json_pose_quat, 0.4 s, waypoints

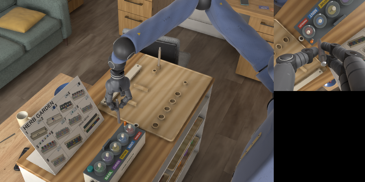R 767 20 280, 1 1 -100, 70 72 1, 2, tips 0 -13 177, 15 12 178, -15 11 178. Base. Camera 131 930 1407, 37 -63 -68, -86 -51 0
{"arm": {"position": [0.767, 0.020, 0.280], "rotation": [0.004, 0.376, 0.927, 0.006], "gripper": 0.002, "thumb": [0.000, -0.013, 0.177], "index": [0.015, 0.012, 0.178], "middle": [-0.015, 0.011, 0.178]}, "base": [0.000, 0.000, 0.000]}

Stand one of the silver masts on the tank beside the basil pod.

{"arm": {"position": [0.740, 0.168, 0.299], "rotation": [0.004, 0.376, 0.927, 0.012], "gripper": 0.000, "thumb": [0.000, -0.008, 0.175], "index": [0.015, 0.008, 0.177], "middle": [-0.015, 0.008, 0.177]}}
